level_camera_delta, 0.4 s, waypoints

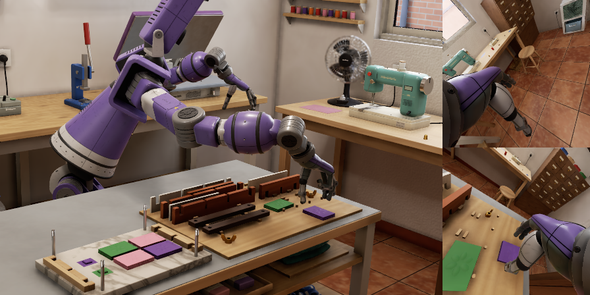R 289 597 1667, 3 100 -5, 86 0 50, 67, tips 15 6 124, 23 87 126, 6 88 125, -10 40 66. L 95 533 2518, 0 100 0, -99 0 -11, 96, tips 15 12 123, 21 -106 124, 4 -106 125, -13 -107 122. Base. Camera 654, 1 27 96, 100 -4 0

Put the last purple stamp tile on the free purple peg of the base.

R501533499500496500501t500500500i500500500m500500500r500500500 L500500500 B500500500
